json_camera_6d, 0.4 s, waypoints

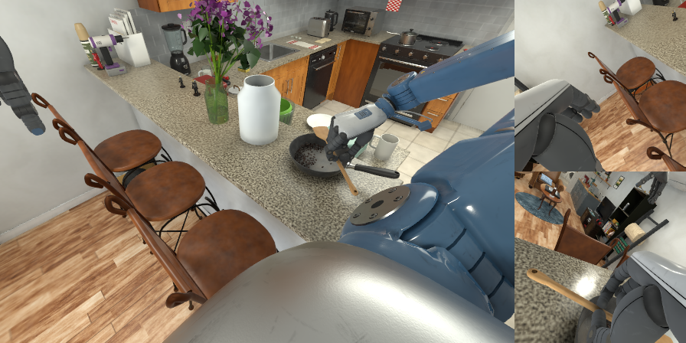R 260 -37 746, -24 72 65, -94 0 -35, 0, tips 26 55 154, 27 80 156, 9 64 89, -14 61 79, -31 59 72. L -434 -118 421, 0 73 69, 71 48 -51, 136, tips 21 15 175, 30 -149 177, 6 -149 178, -18 -150 173, -40 -147 146. Camera 571, 0 -72 -69
{"right": {"position": [0.260, -0.037, 0.746], "rotation": [0.251, 0.691, -0.678, -0.939, 0.002, -0.345], "gripper": 0.000, "thumb": [0.026, 0.055, 0.154], "index": [0.027, 0.080, 0.156], "middle": [0.009, 0.064, 0.089], "ring": [-0.014, 0.061, 0.079], "little": [-0.031, 0.059, 0.072]}, "left": {"position": [-0.434, -0.118, 0.421], "rotation": [0.702, -0.490, 0.517, 0.712, 0.483, -0.509], "gripper": 0.136, "thumb": [0.021, 0.015, 0.175], "index": [0.030, -0.149, 0.177], "middle": [0.006, -0.149, 0.178], "ring": [-0.018, -0.150, 0.173], "little": [-0.040, -0.147, 0.146]}}

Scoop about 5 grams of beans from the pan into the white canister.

{"right": {"position": [0.262, -0.037, 0.744], "rotation": [0.251, 0.691, -0.678, -0.938, 0.002, -0.345], "gripper": 0.000, "thumb": [0.027, 0.067, 0.148], "index": [0.028, 0.069, 0.150], "middle": [0.009, 0.064, 0.089], "ring": [-0.015, 0.062, 0.079], "little": [-0.030, 0.059, 0.073]}, "left": {"position": [-0.435, -0.118, 0.420], "rotation": [0.701, -0.490, 0.517, 0.713, 0.483, -0.509], "gripper": 0.136, "thumb": [0.021, 0.015, 0.175], "index": [0.030, -0.149, 0.177], "middle": [0.006, -0.149, 0.178], "ring": [-0.018, -0.150, 0.173], "little": [-0.040, -0.147, 0.146]}}
